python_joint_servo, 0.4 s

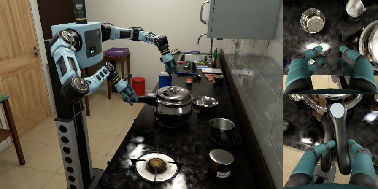R joints 42 44 -88 139 5 -83 166, 361 -58 245, 61 19 -77, 29 -96 -1, 31, tips 19 4 125, 19 51 135, -19 47 134, -19 -32 135. L joints 77 55 -82 105 63 -74 142, 555 228 325, 40 -1 -91, -2 -100 0, 40, tips 19 28 131, 19 -28 131, -19 -29 131, -19 28 131. Torso joints 926. Base. Camera 697 -1137 735, -24 89 -38, 97 25 -1
right.servo_j([0.725, 0.771, -1.530, 2.418, 0.089, -1.455, 2.898])
right.gripper.move(0.031)
right.move_thumb(0.019, 0.004, 0.125)
right.move_index(0.019, 0.051, 0.135)
right.move_middle(-0.019, 0.047, 0.134)
right.move_ring(-0.019, -0.032, 0.135)
left.servo_j([1.335, 0.960, -1.431, 1.840, 1.105, -1.283, 2.473])
left.gripper.move(0.040)
left.move_thumb(0.019, 0.028, 0.131)
left.move_index(0.019, -0.028, 0.131)
left.move_middle(-0.019, -0.029, 0.131)
left.move_ring(-0.019, 0.028, 0.131)
torso.move(0.926)
base.move(0.000, 0.000, 0.000)

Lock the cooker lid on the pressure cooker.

right.servo_j([0.726, 0.768, -1.529, 2.417, 0.093, -1.460, 2.898])
right.gripper.move(0.112)
right.move_thumb(0.018, -0.055, 0.131)
right.move_index(0.019, 0.085, 0.119)
right.move_middle(-0.019, 0.079, 0.123)
right.move_ring(-0.019, -0.056, 0.131)
left.servo_j([1.335, 0.962, -1.431, 1.842, 1.105, -1.283, 2.473])
left.move_thumb(0.019, 0.029, 0.131)
left.move_index(0.019, -0.029, 0.130)
